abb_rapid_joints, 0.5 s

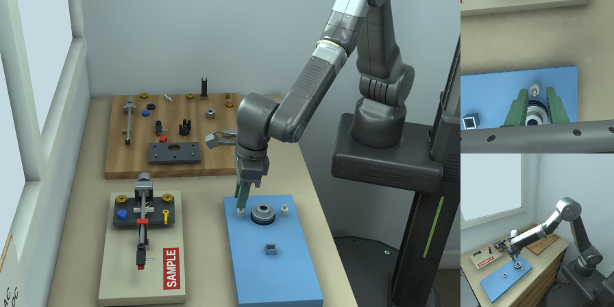R joints -67 45 78 -7 53 51, 359 488 78, 12 3 -99, 34 -94 1, 26. Torso joints 462. Base. Camera 162 1512 888, 18 -81 -55, -97 -24 4
MoveAbsJ [-67.0,44.9,78.0,-6.7,52.8,51.1], vmax, fine, tool0;
g_MoveTo 26.2;
Set_torso [462.2];
Set_base [0.0,0.0,0.0];

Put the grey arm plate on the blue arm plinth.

MoveAbsJ [-54.6,43.5,76.8,-3.0,56.4,36.5], vmax, fine, tool0;
g_MoveTo 67.4;
Set_base [-0.1,0.0,0.0];
